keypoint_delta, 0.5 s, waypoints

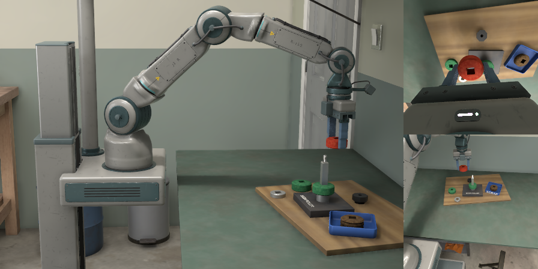R 375 368 1583, 0 100 0, 23 0 -97, 56. Base. Camera 549, 0 22 98, 100 0 0

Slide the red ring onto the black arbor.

R456491431509499497491499503 B500500500
